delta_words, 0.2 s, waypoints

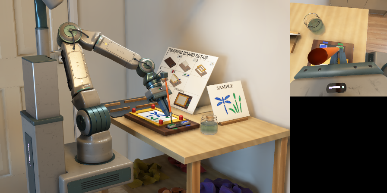R 92 553 1812, 43 81 -41, -70 0 -72, 6. Base. Camera 631, 0 25 97, 100 1 0

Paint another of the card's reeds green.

R left 5 near 4 tipaway 0 close 6 B500500500
